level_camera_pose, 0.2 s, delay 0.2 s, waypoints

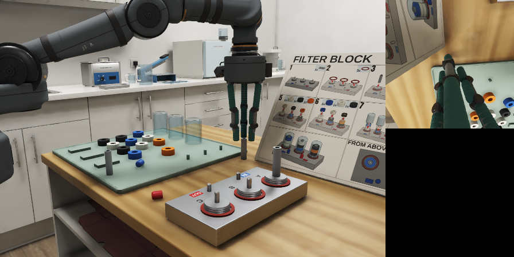R 127 201 806, 0 100 0, -15 0 -99, 28. Base. Camera 267, 0 22 98, 100 2 0
R532550451500600500485500401028 B500500500

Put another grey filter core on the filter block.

R532557451500600500485500401028 B500501500
